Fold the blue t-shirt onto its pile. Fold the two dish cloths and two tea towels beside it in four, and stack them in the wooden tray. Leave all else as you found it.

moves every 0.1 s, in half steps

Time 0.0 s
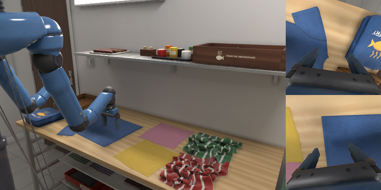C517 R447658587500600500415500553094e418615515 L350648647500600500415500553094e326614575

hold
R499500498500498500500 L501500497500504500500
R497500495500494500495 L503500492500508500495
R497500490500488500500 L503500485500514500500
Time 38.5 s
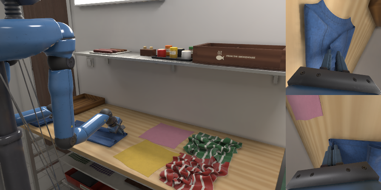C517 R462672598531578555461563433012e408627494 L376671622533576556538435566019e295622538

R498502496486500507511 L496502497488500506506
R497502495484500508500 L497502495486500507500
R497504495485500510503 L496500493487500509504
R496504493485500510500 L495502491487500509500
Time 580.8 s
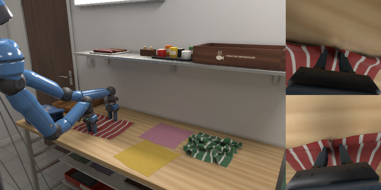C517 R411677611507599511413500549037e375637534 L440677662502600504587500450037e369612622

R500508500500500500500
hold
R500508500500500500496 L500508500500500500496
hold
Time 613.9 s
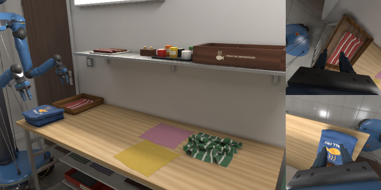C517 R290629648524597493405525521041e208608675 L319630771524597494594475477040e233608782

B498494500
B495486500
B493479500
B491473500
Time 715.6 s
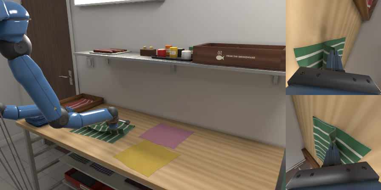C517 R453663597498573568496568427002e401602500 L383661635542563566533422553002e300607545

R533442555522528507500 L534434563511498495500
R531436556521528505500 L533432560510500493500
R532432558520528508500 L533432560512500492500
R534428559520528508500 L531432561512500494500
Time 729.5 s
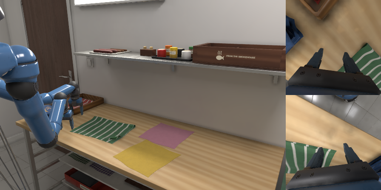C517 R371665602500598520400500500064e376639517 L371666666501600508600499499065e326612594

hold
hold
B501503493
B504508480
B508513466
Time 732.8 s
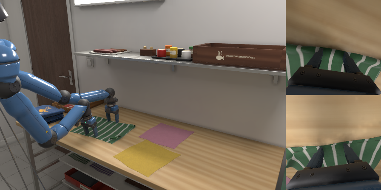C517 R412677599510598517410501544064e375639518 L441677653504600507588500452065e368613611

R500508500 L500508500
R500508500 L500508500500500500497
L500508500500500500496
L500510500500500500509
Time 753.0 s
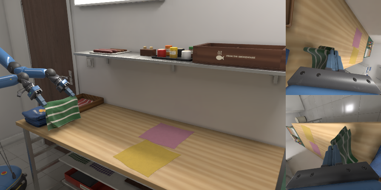C517 R335627613561576477436564541004e221587612 L368628663568573490563435458002e252577689

B490531493
B492524495
B495515497
B498507498
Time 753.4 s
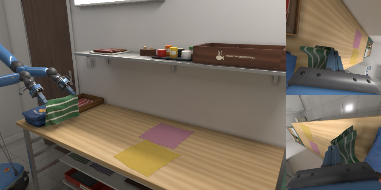C517 R333627621561576476436564542004e219587623 L367628671568573489563435457002e251577699

B502505499
B505513500
B509526500
B512537500
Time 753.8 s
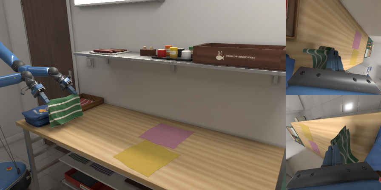C517 R337627624561576477436564543004e222587628 L371627674568573490562435456002e255577704

B514547501
R504500515498502500500 B516553501
B518558500
R500500498 B520560499
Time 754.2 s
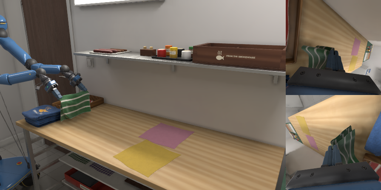C517 R351627650561576476436564542004e234587649 L385628699568573489563435457002e267577725

B520560499
B519557500
B517554500
B516550500
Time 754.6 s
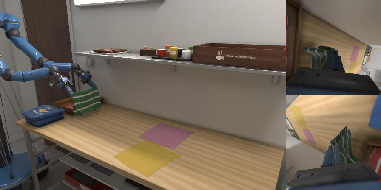C517 R366628672560576476436564543004e249587672 L399628721568573489563435457002e282577748

B514543500
B511534500
B507524500
B504513500
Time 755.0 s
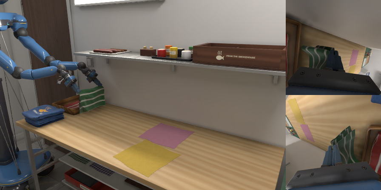C517 R373628684560576475436564542004e258587687 L407628734568573489563435457002e291577763

hold
hold
hold
hold
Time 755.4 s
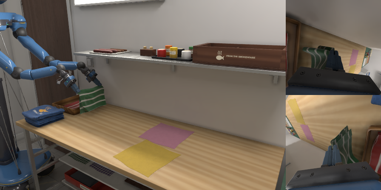C517 R372627683561576476437564543004e258587687 L406627732568573489563435457002e291577763

hold
hold
hold
hold
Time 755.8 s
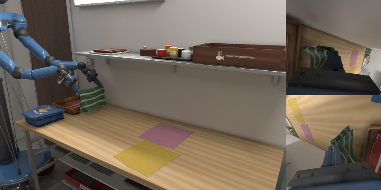C517 R373628685561576476436564543004e258587687 L407628734568573489563435457002e291577764

hold
hold
hold
hold
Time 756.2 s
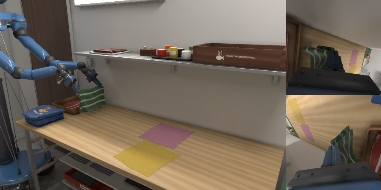C517 R373627684561576476437564543004e258587687 L407628733568573489563435457002e291577763

hold
hold
hold
hold
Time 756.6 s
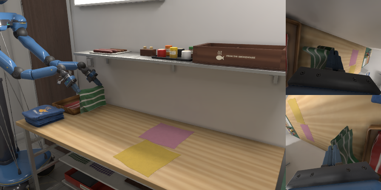C517 R373627684561576476436564543004e258587687 L407628733568573489563435457002e291577764

hold
hold
hold
hold
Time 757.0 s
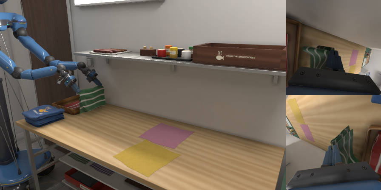C517 R373627684561576476437564543004e258587687 L407628733568573489563435457002e291577763

R503502506 L503502506502498500500
R506506509 L506506509504498497500
R508510513 L508510515503496495500
R511514519 L511516519505494495500
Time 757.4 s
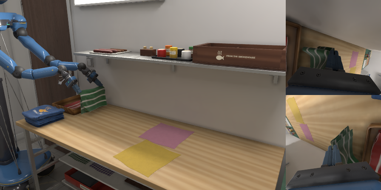C517 R375629686561576476437564543004e259586688 L408630736569572493563435457002e292576764

R514516522 L514518522507492495500
R514518522 L514518522507492495500
R511516517 L509516517506494497500
R504516512 L504514512504496497500
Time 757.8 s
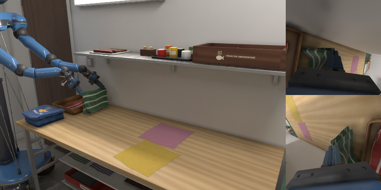C517 R377633690561576476436564543004e263582690 L411634740571570499563435457002e295573763

R494512511 L496510511
R482508513 L482508513
R468506517 L469508519
R457504525 L458506527
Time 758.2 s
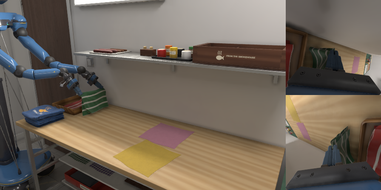C517 R373636694561576476436564543004e260585691 L406636743572570500563435457002e290579765

R450506530 L450506532
R446506533 L447506535
R448508532 L450508532
R454510528 L454508529
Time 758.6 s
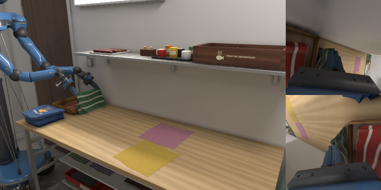C517 R362637701561576476437564543004e250592693 L396638750572569500563435457002e277591770

R459512525 L459512525
R463514522 L465516524
R465518520 L467518523
R465520520 L467520521
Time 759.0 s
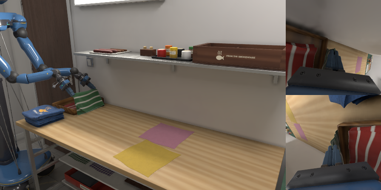C517 R353641706561576476437564543004e243596694 L387642756572570500563435457002e268597774

R467520521 L467522519500502500500
R467522519 L467522519
R467522519 L469522521498500500500
R469522519 L471522521498500502500
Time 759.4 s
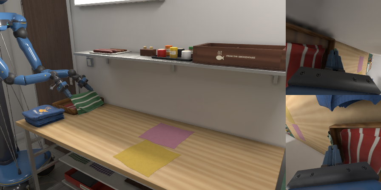C517 R346646711561576476437564543004e237599694 L380647760571570499563435457002e260601777

R471522519 L471524519500502502500
R470524517500500502500 L471524519500502502500
R471524519503500504500 L471524519500502502500
R469524519 L471524519501502504500
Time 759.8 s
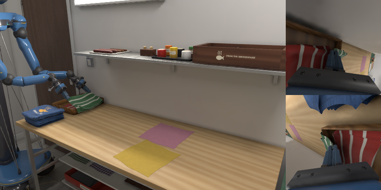C517 R339652715560577477436563543004e233601694 L373652765570571497563436456002e254604779

R470524517503500504500 L473524518501502506500
R472524517503500504500 L474524516501502506500
R474524516503500504500 L474524516501502506500
R476522514505500505500 L474522516501502506500
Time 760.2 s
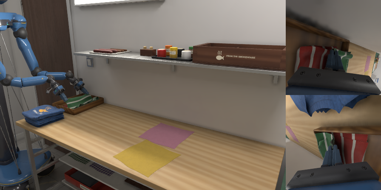C517 R333657719558579478434561544004e229602694 L367657768566575497566440455002e250605781

R476520514 L478520516501502504500
R478518514503500504500 L478520514501502504500
R478518514503500506500 L478518514501502506500
R480518511503500506500 L480518513501502506500
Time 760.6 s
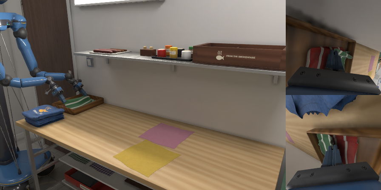C517 R329661721555581480432558545004e227603694 L363661771564577496567442454002e247606782

R480518511503500504500 L481518511501502506500
R480518511503500504500 L481518511501502506500
R481516511505500505500 L482516513501502506500
R483516511 L481516511501500506500
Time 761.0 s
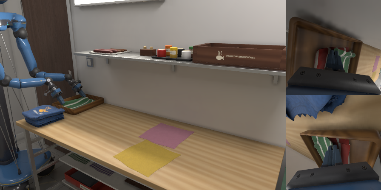C517 R324665724552583482430554547004e226603694 L358666774560580495569446452002e245606783

R485514510503500504500 L485514508501500506500
R487510508503500504500 L489512508
R491508506 L491508506500502502500
R492506503500500502500 L493506505500502502500
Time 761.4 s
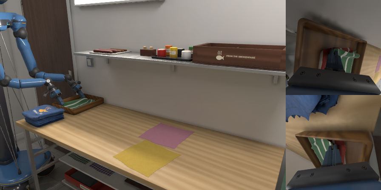C517 R322668726551585483429552547004e225604694 L356668775558582495570448452002e243607783

L496502503500500502500
hold
hold
hold
R496500503 L496500503
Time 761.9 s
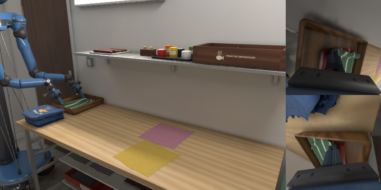C517 R321668726550585483429552547004e225604694 L356669776557582495571448452002e244607783

R493500505500500500510 L493500505500500500510
R492498503500500500506 L493498505500500500508
hold
R500500500
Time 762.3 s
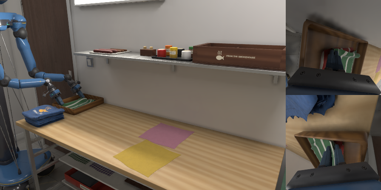C517 R320668726550585483429552547014e224604694 L355668777557582495571448452009e242607783

hold
hold
R500498500500500500510 L500500500500500500510
R498498500
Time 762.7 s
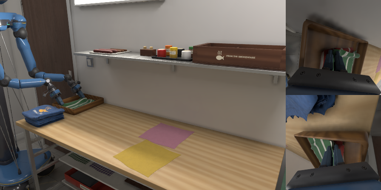C517 R320668726550585483429552547010e224604694 L355669777557582495571448452010e242607783

R496500501500500500514 L498500500500500500514
R494496503 L494496501
R493492505 L490492502
R489488506 L486488504
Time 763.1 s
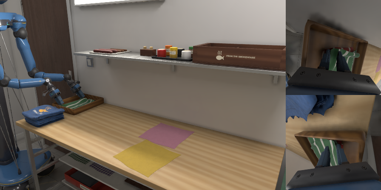C517 R319667727550585483429551547024e223604694 L353667777557582495571448452024e241607783

R483482507 L483482505
R481474507 L478476503
R477470508 L476470504
R475458508 L472460504
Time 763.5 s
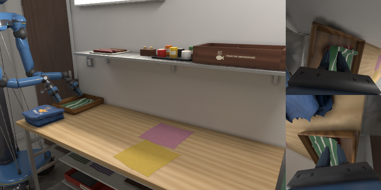C517 R314661729550585483429552547024e220605693 L348662778557582495571448452024e236608784

R473446510 L470448503
R473440508 L468442501
R473440508 L468442503
R479448507 L476450502
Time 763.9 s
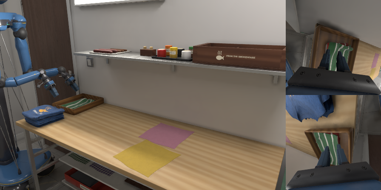C517 R309649731550585483429552547024e216606692 L342650778557582495570448452024e229608784

R486462504 L484462501
R492480503 L492480501
hold
hold
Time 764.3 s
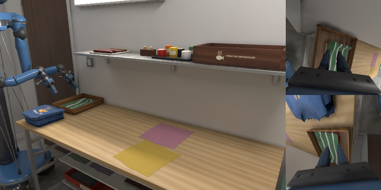C517 R307644731550585483429552547024e216606692 L340645779557582495571448452024e227608784

hold
hold
L500498500
R499496496 L500496498
R498490490 L499494494
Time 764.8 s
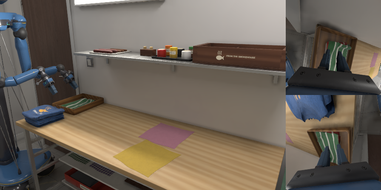C517 R307643731550585483429552547024e216606692 L340645778557582495571448452024e227608784

R497484480502498502503 L499490492498498502503
R494476473502496502500 L498484488496498503500
R492470465500494502505 L498478484497498505505
R493464457500494502500 L497474480497496505500
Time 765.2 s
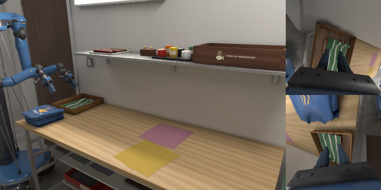C517 R306638724549586486426550545029e213607689 L339641775555583494573449454029e228608784

R494460450500494502500 L499474480495496505500
R494462448500494502500 L497474480495496505500
R496464450500494502505 L497472478495496507505
R498464450498496502500 L499472478495496507500
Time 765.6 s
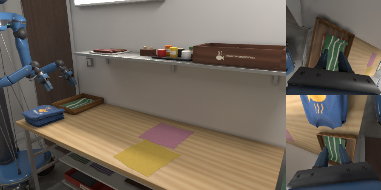C517 R305629713549587489423549542034e210608685 L339635771552585493576450459034e232608783

R498468448499496504500 L499474480497496505500
R498470448499494504500 L497474480497496505500
R500472447498494502505 L497472478495496507505
R502472447496496503500 L497472478495496507500
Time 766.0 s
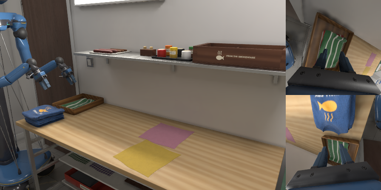C517 R304623701547588490420547538039e210608683 L338629766548587492580453463039e236608782

R504474447497496505500 L497472478497496505500
R506476446499496504500 L499472480497496507500
R505476444497496505505 L497474480497496507505
R507478444497494505500 L497474478497496507500
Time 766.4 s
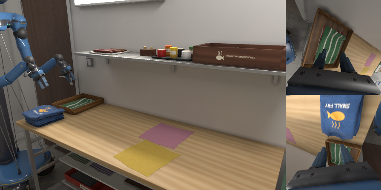C517 R306617689544589490417545534044e213607682 L337623761544589491583455466044e241607781

R509478444497494505500 L497472478497496507500
R511478442497496505500 L499470478497494507500
R511480442497496507505 L497474480497494507505
R513480441497494507500 L497474480497494507500
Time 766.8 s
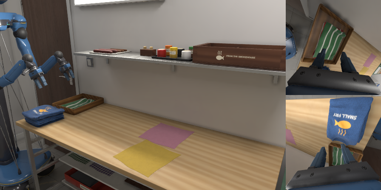C517 R308613676540591490414541530049e219606680 L337617757540591491587459471049e247606779

R515482441497494507500 L497474478497494507500
R517484439497494507500 L499472478497496507500
R516486445499492508504 L499474480499496506504
R513490451499494508500 L498478484499496506500
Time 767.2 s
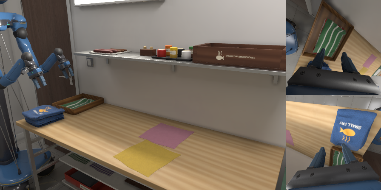C517 R311609663536593491410537525053e227604676 L336611752536593491589463475053e252604776

R510492462499496506500 L498484488499496506500
R508494472499496504500 L498488490
R506496485 L499492494498498502500
hold
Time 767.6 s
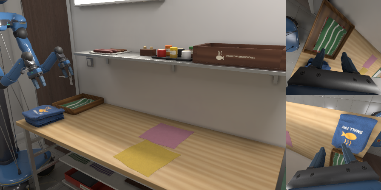C517 R313608658533594492409534522053e232602674 L336609750534594491591465477053e256603774

R500498500500500500500 L498498502500500500500
hold
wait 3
R500500502
L500500500
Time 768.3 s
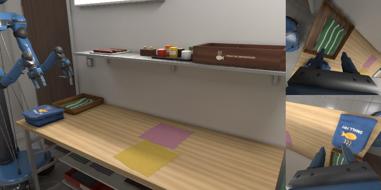C517 R313608658533594492409534522053e232602674 L336609750534594491591465477053e256603775

hold
hold
hold
B499497500
B497490500
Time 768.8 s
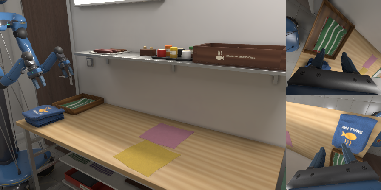C517 R313608658533594492409534522053e232602673 L336609750534594491591465477053e256603774

B494482500
B492475500
B490468500
B488463500
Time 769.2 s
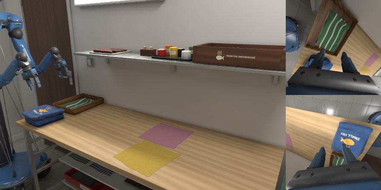C517 R306608647533594492409534522053e226602664 L329609739534594491591465477053e250603765

B486459500
B485456500
B485453501
B485452501
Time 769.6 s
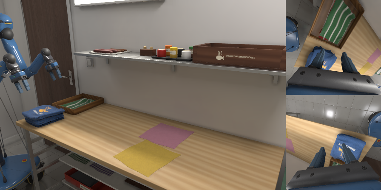C517 R296608631533594492409534522053e215602646 L319609723534594491591465477053e239603747

B484452500
B484452499
B485453500
B486456500
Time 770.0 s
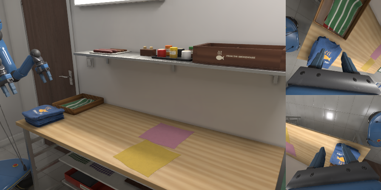C517 R284608611533594492409534522053e203602627 L307609704534594491591465477053e227603728

R500500502 B487461500
B489466500
B491472500
B493478500
